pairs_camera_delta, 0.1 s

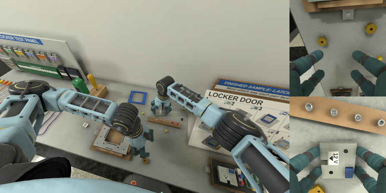R 97 85 702, 0 63 77, -100 -4 3, 54, tips 19 -34 131, 19 35 131, -19 35 131, -19 -35 131. L 4 211 490, 28 68 68, 32 -73 60, 44, tips 19 30 131, 19 -30 132, -19 -30 131, -19 30 131. Base. Camera 614, 0 -63 -77

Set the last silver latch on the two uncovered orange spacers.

R: position x=+1 y=-1 z=+0 grip=-17 thumb thumb_x=+0 thumb_y=+12 thumb_z=-2 index index_x=+0 index_y=-16 index_z=-3 middle middle_x=+0 middle_y=-16 middle_z=-3 ring ring_x=+0 ring_y=+15 ring_z=-3 | L: position x=+11 y=+59 z=+1 rotation rx=+2.4 ry=+1.4 rz=+11.1 grip=+1 index index_x=+0 index_y=+0 index_z=+0 middle middle_x=+0 middle_y=+0 middle_z=+0 ring ring_x=+0 ring_y=+0 ring_z=+0
